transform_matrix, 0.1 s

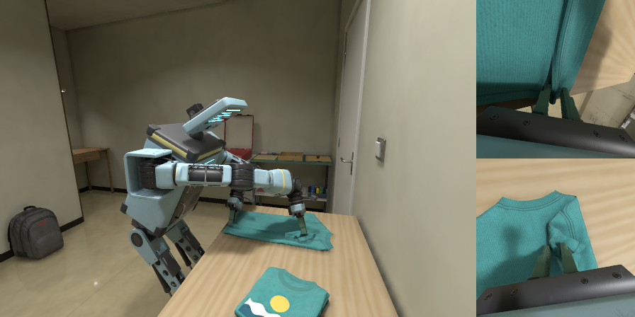R 619 33 815, 30 -31 -90, -10 -95 29, 20. L 276 17 808, -1 -58 -82, 0 -82 58, 20. Base. Camera 630 -933 1346, -31 93 -20, 95 31 -2
right matrix: 0.949 -0.101 0.298 0.619 -0.005 -0.952 -0.307 0.033 0.315 0.290 -0.904 0.815; gripper: 0.020
left matrix: 1.000 0.004 -0.008 0.276 -0.001 -0.816 -0.578 0.017 -0.010 0.578 -0.816 0.808; gripper: 0.020
base: 0.000 0.000 0.000

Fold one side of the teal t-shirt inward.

right matrix: 0.949 -0.101 0.298 0.617 -0.004 -0.951 -0.308 0.037 0.315 0.291 -0.903 0.828
left matrix: 1.000 0.003 -0.008 0.278 -0.002 -0.816 -0.578 0.030 -0.009 0.578 -0.816 0.814
